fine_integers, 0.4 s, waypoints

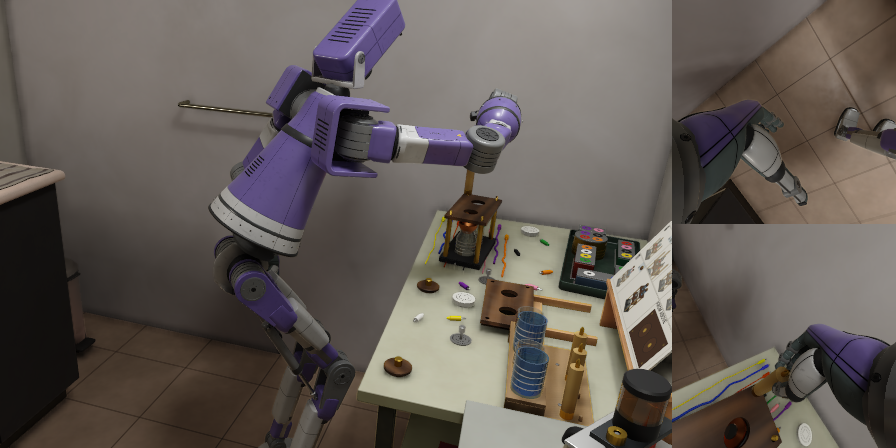R 574 32 1017, 0 -2 -100, 16 99 -1, 16, tips 15 28 124, 24 61 125, 6 58 125, -10 42 56. L 17 366 485, -53 -61 -59, -30 -52 80, 96, tips 15 12 123, 21 -106 124, 4 -106 125, -13 -107 122. Base. Camera -553 -1482 1512, 38 85 -37, 92 -39 5
57405,3192,101736,2562,31267,-235,1644,1459,2784,12433,2399,6054,12539,607,5802,12540,-997,4223,5593,1696,36550,48496,21445,-6680,-4589,9600,1503,1201,12308,2110,-10568,12423,396,-10622,12529,-1254,-10690,12155,0,0,0

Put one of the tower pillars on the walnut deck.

57419,3152,101531,15555,27297,-24,165,1623,4558,11932,2179,5121,12243,606,5107,12241,-997,4323,5593,1711,36550,48495,21445,-6679,-4592,9600,1503,1200,12308,2110,-10567,12423,397,-10621,12530,-1254,-10690,12154,2,1,1
